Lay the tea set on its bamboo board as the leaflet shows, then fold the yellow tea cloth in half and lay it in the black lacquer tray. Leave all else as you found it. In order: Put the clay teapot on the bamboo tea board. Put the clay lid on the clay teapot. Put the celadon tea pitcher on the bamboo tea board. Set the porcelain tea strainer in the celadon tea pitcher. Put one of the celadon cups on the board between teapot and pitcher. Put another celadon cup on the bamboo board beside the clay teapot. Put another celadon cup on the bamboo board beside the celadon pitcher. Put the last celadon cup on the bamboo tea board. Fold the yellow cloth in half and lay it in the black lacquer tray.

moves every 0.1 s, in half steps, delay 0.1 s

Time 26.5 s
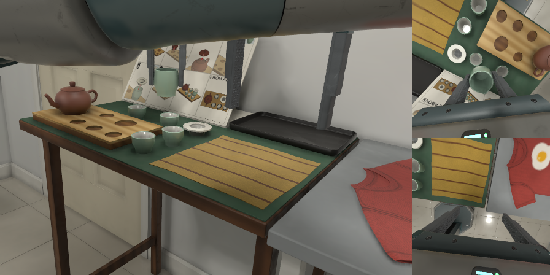C519 R527531366500600500581500442128e563483292 L475543471501600501400501492065e392485487

L467510468499402501500e479500505
L467508468500402500500
L466510467500402500500
L466510467500404500500
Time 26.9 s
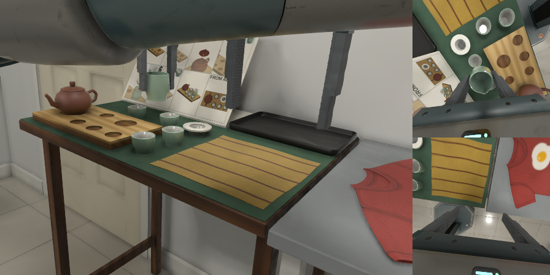C519 R527531366500600500581500442128e563483292 L470545466500600501421500439065e388484488

L467510468499404499500
L467510468499404499500e480496504
L467510468499402499500
L467508468497402500500
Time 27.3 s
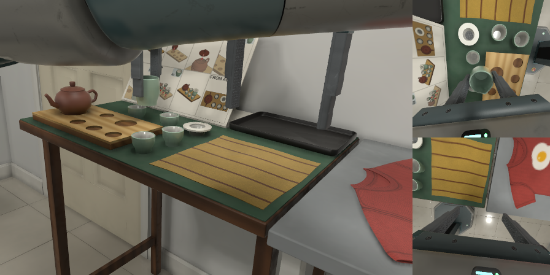C519 R527531366500600500581500442128e563483292 L465547461500600501466501406065e384485488

L466508469499402501500
L466508469500402500500
L468510469500404500500
L470512471499412499500
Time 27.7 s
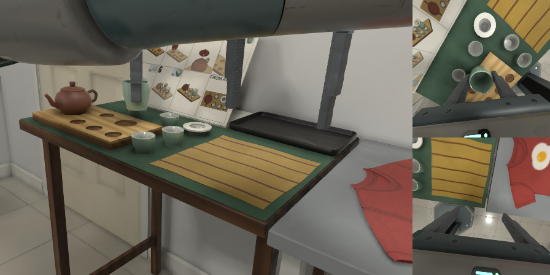C519 R527531366500600500581500442128e563483292 L459549455500600501523501403065e381484489

L473516473499422499500e487500502
L479518481500442500500
L487518488500462500500
L491514495499480501500
